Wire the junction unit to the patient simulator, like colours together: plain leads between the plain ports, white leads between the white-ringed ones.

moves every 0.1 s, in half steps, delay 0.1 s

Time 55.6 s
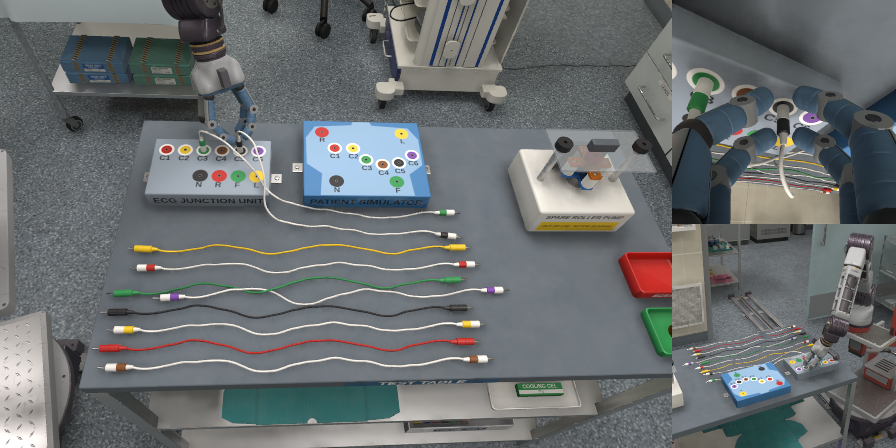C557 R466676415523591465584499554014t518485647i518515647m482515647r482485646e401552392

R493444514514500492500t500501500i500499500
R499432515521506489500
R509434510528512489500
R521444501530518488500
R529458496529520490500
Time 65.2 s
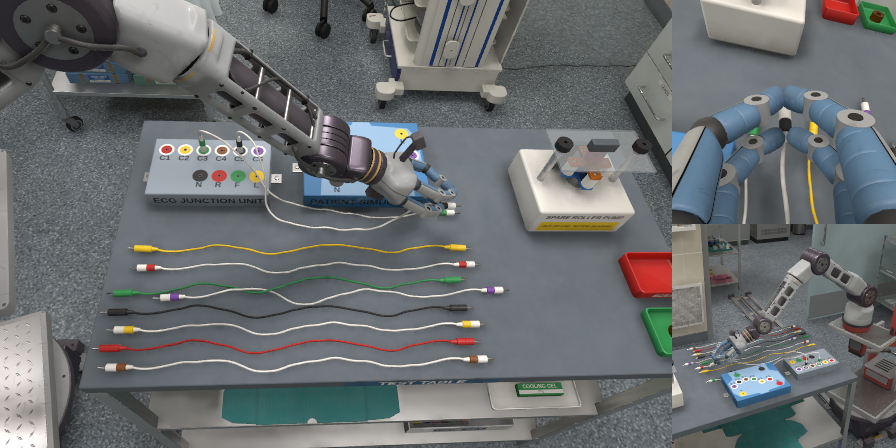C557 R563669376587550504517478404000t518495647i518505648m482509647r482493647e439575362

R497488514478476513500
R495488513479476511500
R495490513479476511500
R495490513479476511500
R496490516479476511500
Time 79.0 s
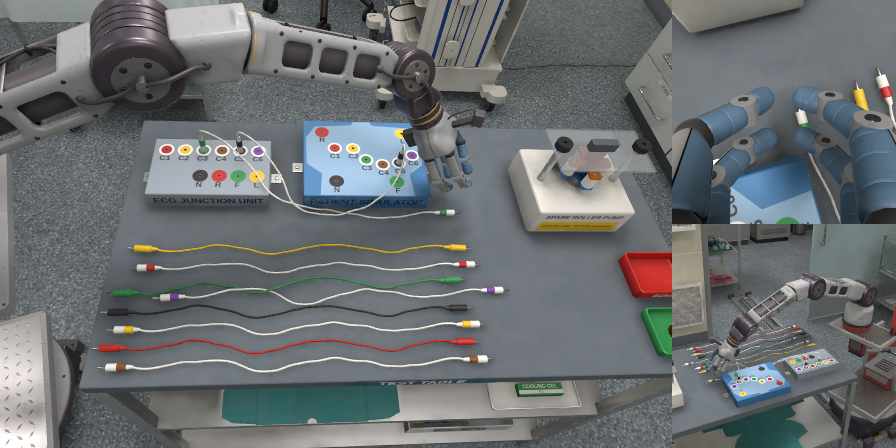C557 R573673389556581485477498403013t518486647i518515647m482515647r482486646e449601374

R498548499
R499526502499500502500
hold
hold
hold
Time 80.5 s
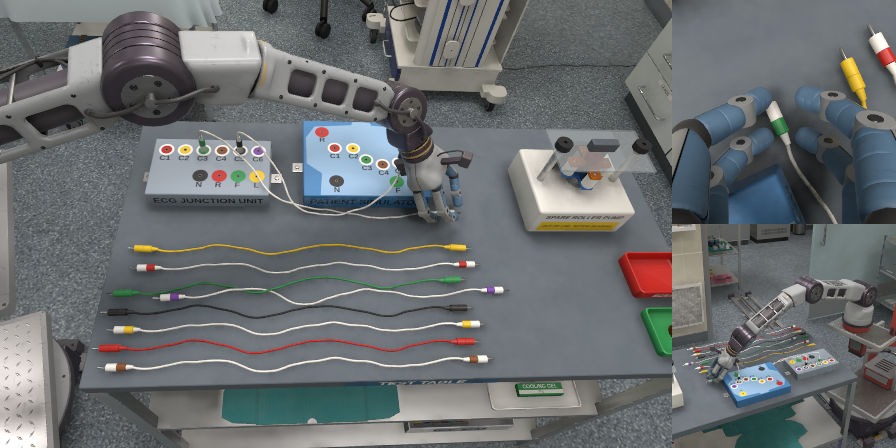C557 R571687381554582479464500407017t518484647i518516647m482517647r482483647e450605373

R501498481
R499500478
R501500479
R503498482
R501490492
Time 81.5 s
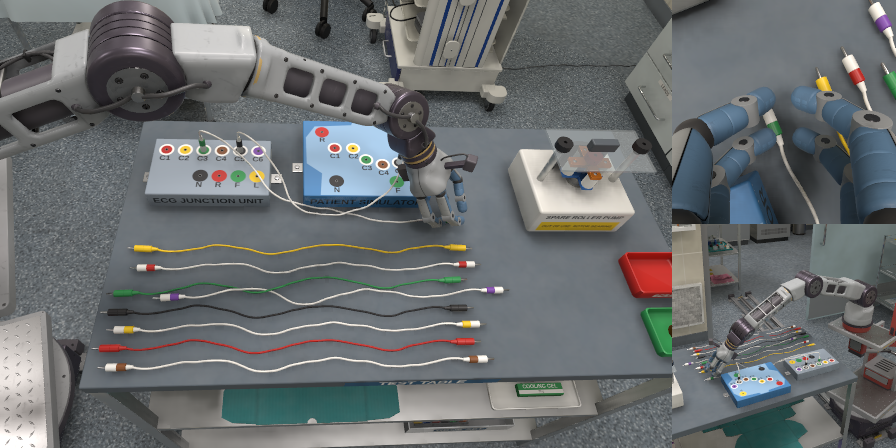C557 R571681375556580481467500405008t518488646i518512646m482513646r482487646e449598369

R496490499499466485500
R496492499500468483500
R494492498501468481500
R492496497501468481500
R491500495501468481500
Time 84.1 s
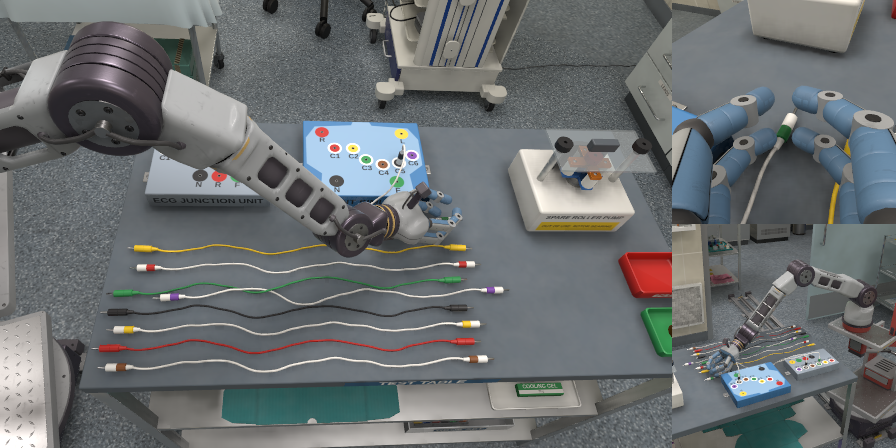C557 R568684377583538542545500411013t518486647i518514647m482514646r482486646e449593350

R500512500
R500512500
R500512500
R500510500
R500512500
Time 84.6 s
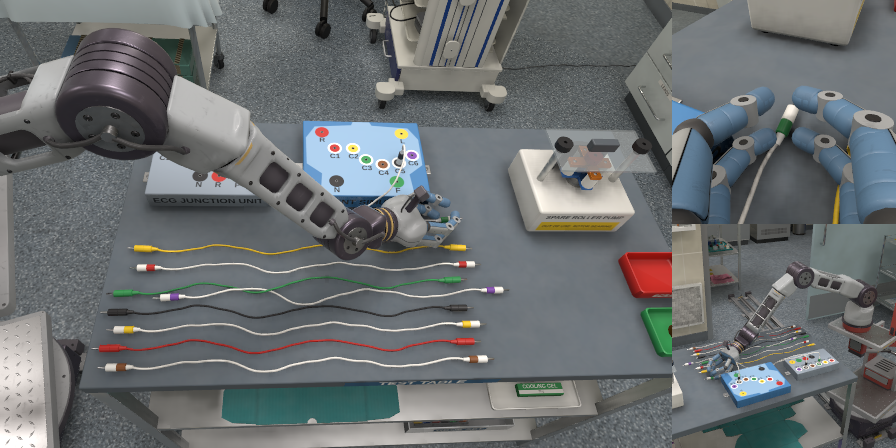C557 R568687377583538541545500411013t518486647i518514647m482514646r482485646e450595350

R500500500
hold
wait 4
Rt500501500i500499500
Rt500505500i500496500m500496500r500504500
Rt500506500i500495500r500505500
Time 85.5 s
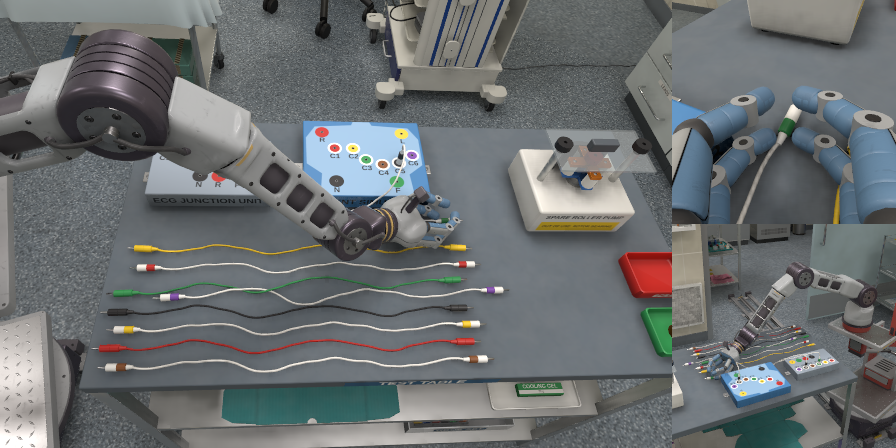C557 R568687377583538541545500411012t518486647i518514647m482514646r482485646e450595350

R500502500t500506500i500495500m500495500r500505500
Rt500506500i500495500m500495500r500505500
Rt500505500i500495500m500495500r500506500
Rt500506500i500494500m500497500r500501500
R500502500t500506499i500493499m500499499
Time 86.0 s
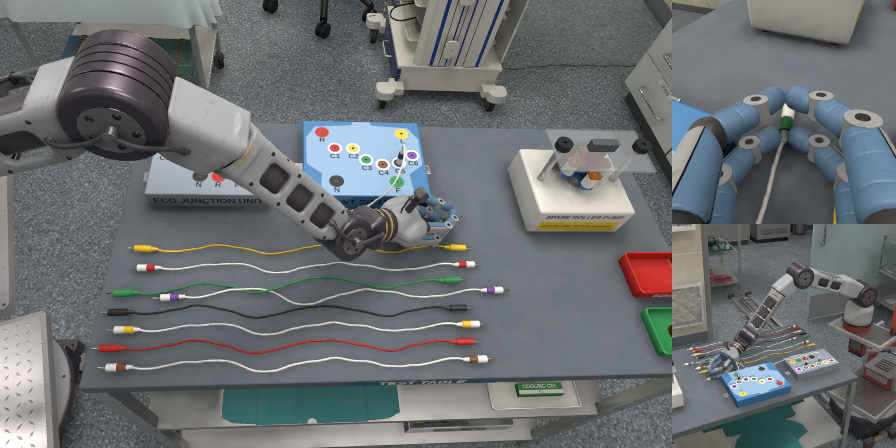C557 R568687377583538541545500411000t518494647i518508647m482510647r482490647e450595350

Rt500505499i500492499r500500499
Rt500506497i500492496m500492497r500508497
Rt500509495i500487493m500487495r500513495
Rt500512493i500483491m500483493r500517493
Rt500512494
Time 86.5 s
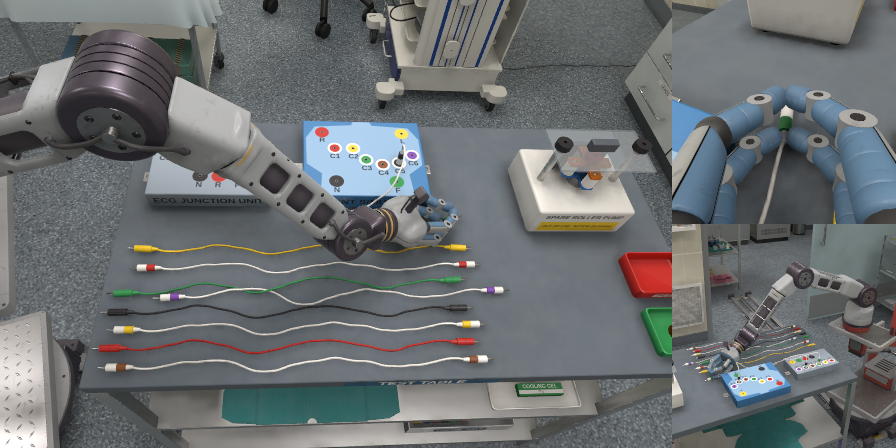C557 R568687377583538541545500411000t518496648i518507648m482509647r482491647e450595350

Rr500516493
hold
hold
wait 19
R496484500
R490464503
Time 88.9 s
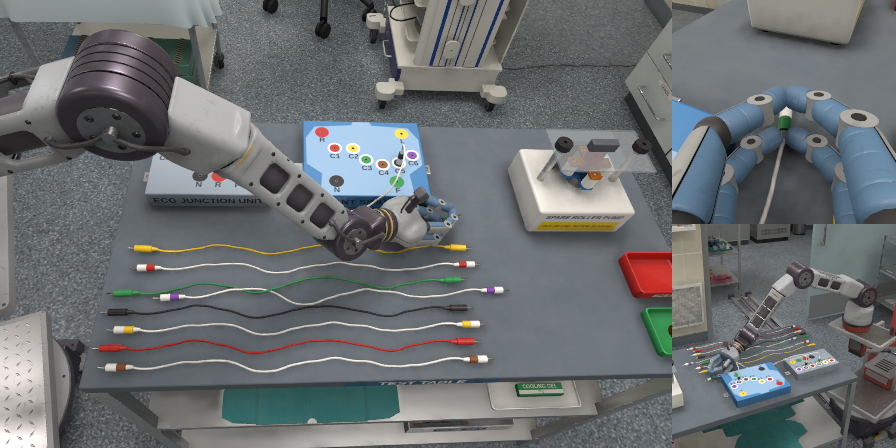C557 R568687377583538541545500411000t518497647i518507648m482508647r482491647e450595350

R486442508490498498500
R484434513477496498500
R484440513468496501500
R490458511463498501500
R494466511463496501500
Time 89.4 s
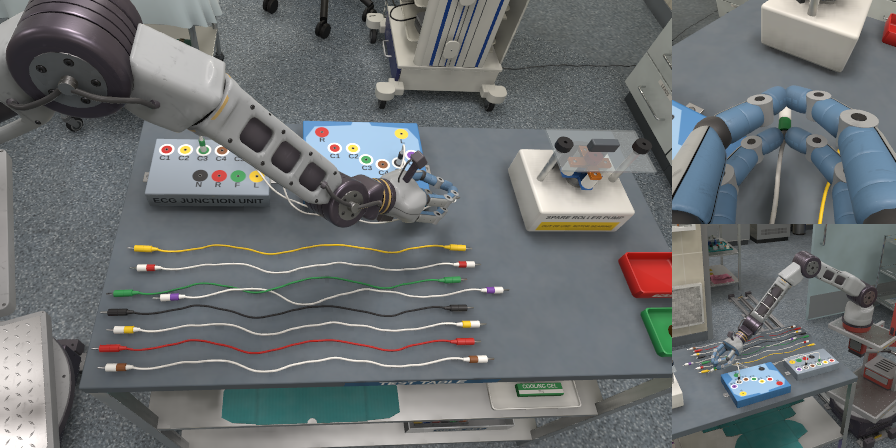C557 R565673379582543537547486413000t518497647i518507648m482508647r482492647e444582352

R495468513464496504500
R494468511464496504500
R493468512464494504500
R496468511464494504500
R495468513464492506500
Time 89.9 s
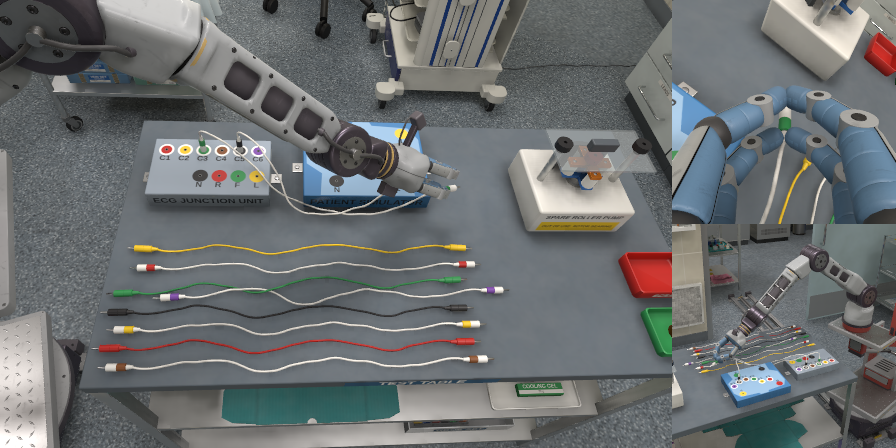C557 R563664382580556522551456426000t518497647i518507648m482508647r482492647e438573358

R494468515463492508500
R493468514463492508500
R490470520465490508500
R488472521466488511500
R485476524467486513500
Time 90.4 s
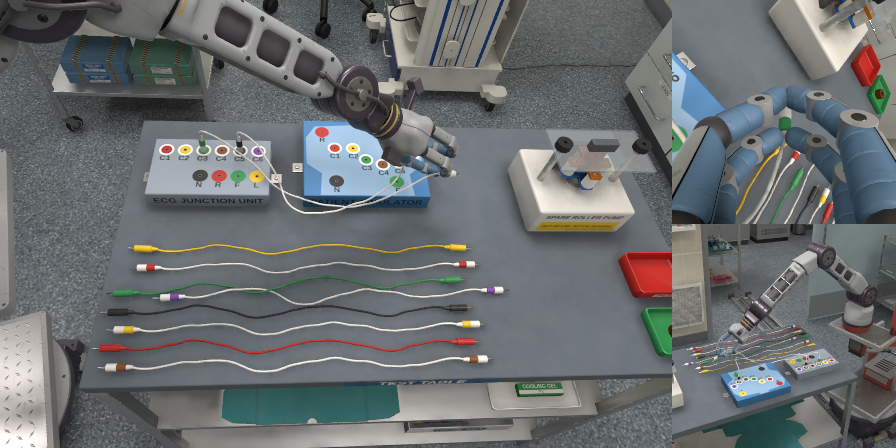C557 R561655386575566508560438449000t518497647i518507648m482508647r482492647e433568364

R482478525467486515500
R479482527468486516500
R478484526468484516500
R475486527470484517500
R473490526472484519500
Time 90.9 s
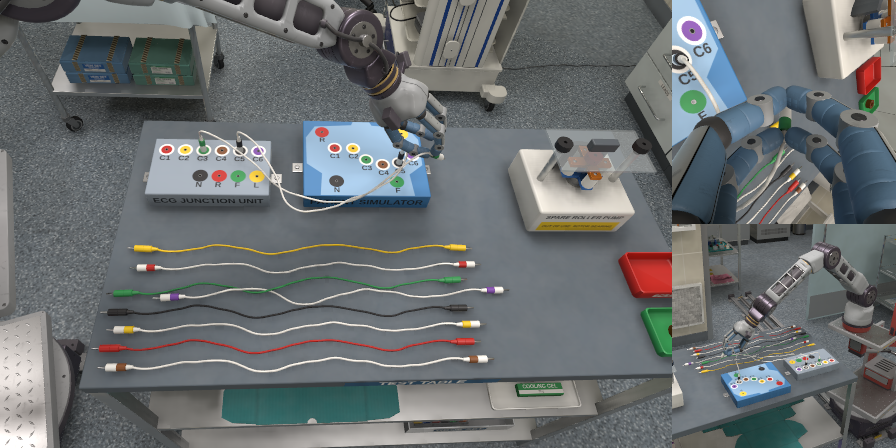C557 R555651392565576495574436479000t518497647i518507648m482508647r482492647e430567370

R473494526473482522500
R473496526473482522500
R473498526475482523500
R474498524476482523500
R471498526476480523500
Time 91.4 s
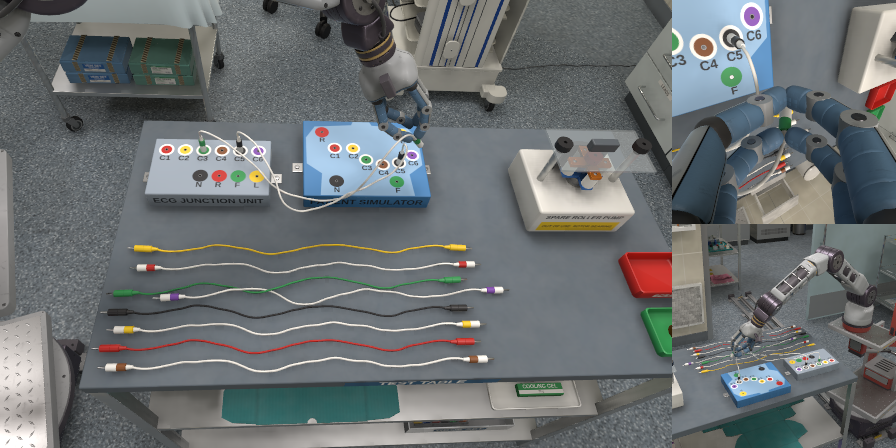C557 R547650399550585484587450507000t518497647i518507648m482508647r482492647e430569376

R471500526478480524500
R472504524479480527500
R473506522481480527500
R471510526481480527500
R469514527483480528500
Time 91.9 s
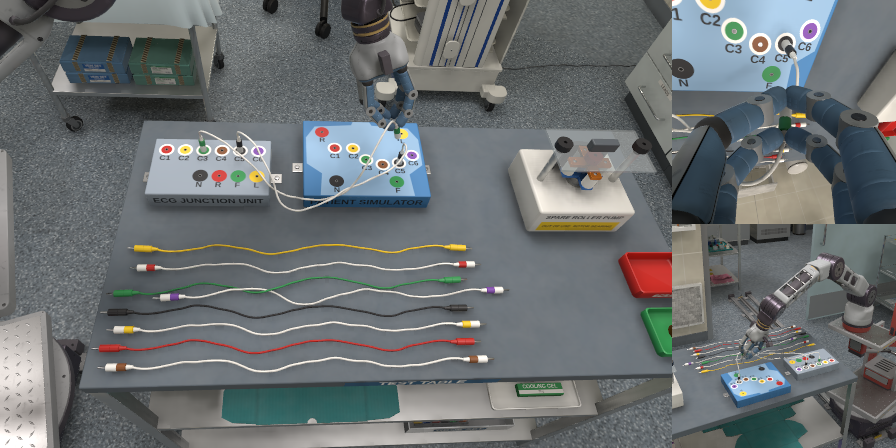C557 R538650405533591475591476532000t518497647i518507648m482508647r482492647e432575383

R466534528486482527500
R466552528488484526500
R478558520491490518500m500485493
R491548507495498509500
R497528503
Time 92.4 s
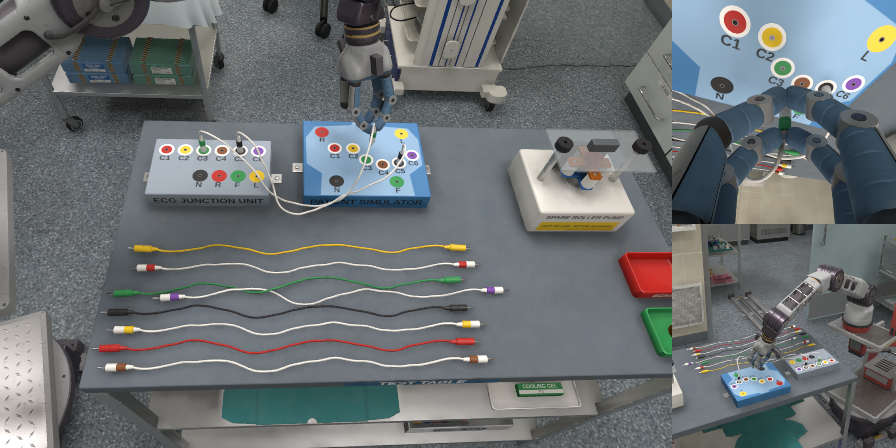C557 R530662411518593467589499546000t518497647i518507648m482508647r482492647e436586390

R499510502
hold
hold
hold
hold
hold
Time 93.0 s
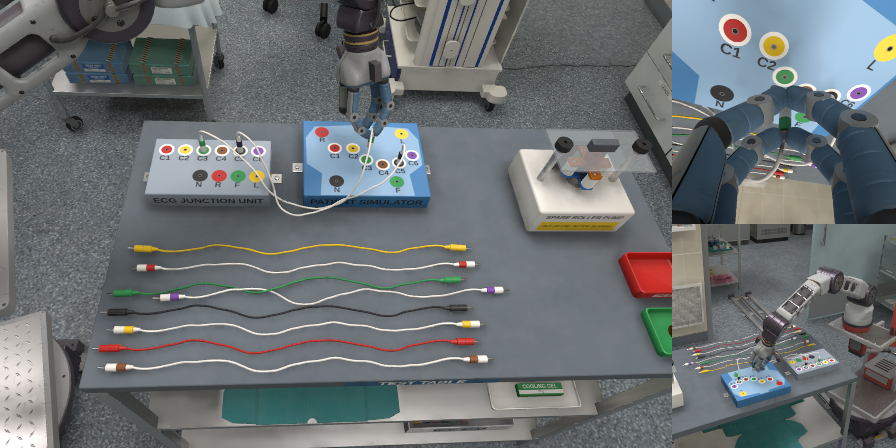C557 R530664412517593467589500546000t518497647i518507648m482508647r482492647e436588391

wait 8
R499502502499498502500
R499508504497498501500
R499510504496500500500
R499510504496500500500
R500510504497500501500
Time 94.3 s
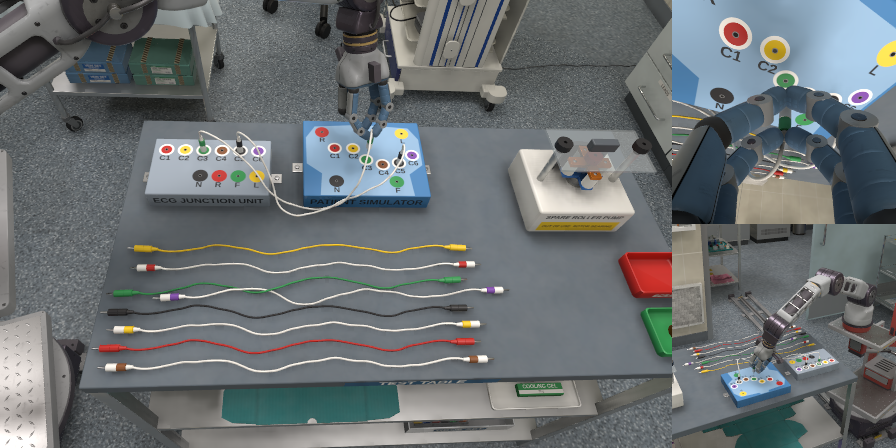C557 R530666412517592465589501546000t518497647i518507648m482508647r482492647e437589391

R499510502
R500512500
R500512500
R500512500
R500510500
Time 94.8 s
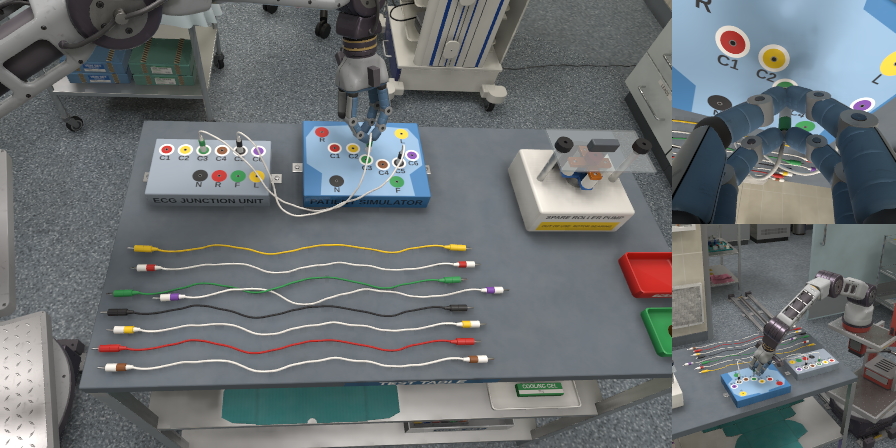C557 R530669413516592464589502546000t518497647i518507648m482508647r482492647e437591392

R500512500
R500512500
R500510500
R500510500
R500510500
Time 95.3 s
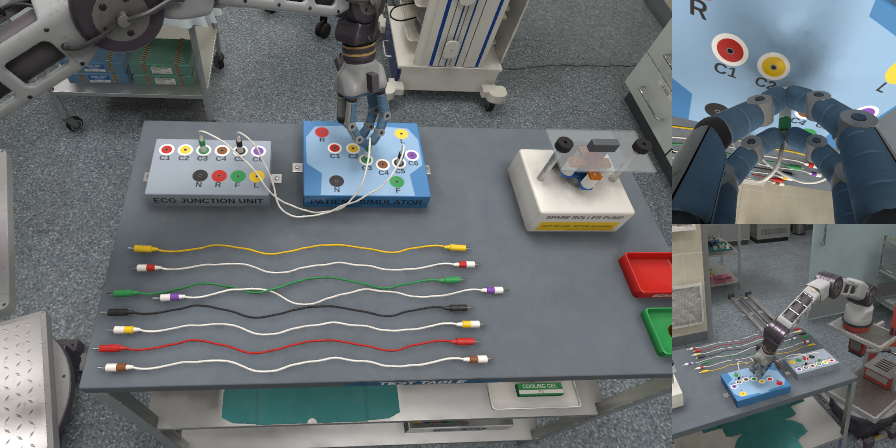C557 R530672413516592464589502546000t518497647i518507648m482508647r482492647e438592393

R500512500
R500514500
R500516500
R501518498
R499516497
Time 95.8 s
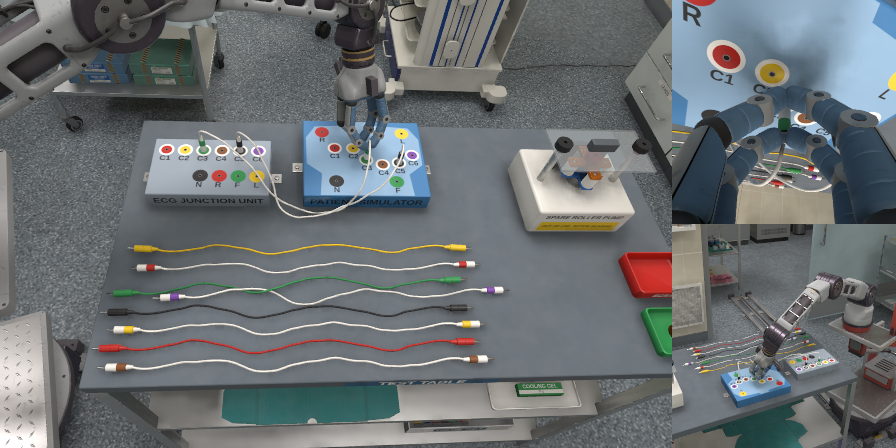C557 R530674413517592464589502546000t518497647i518507648m482508647r482492647e438593393

R498522499499500502500
R500524500
R501526498
Rt500510495i500484492m500486494r500514494
Rt500511495
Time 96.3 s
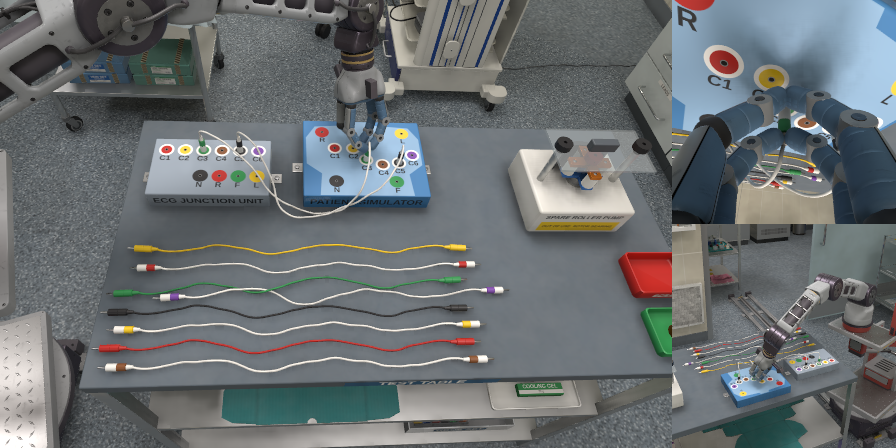C557 R530676413517591463589502546000t518497647i518507648m482508646r482492646e438595393

Ri500483492m500485494r500515494
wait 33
R500502500500500500500
hold
hold
Rr500516493
R500500500500500500500
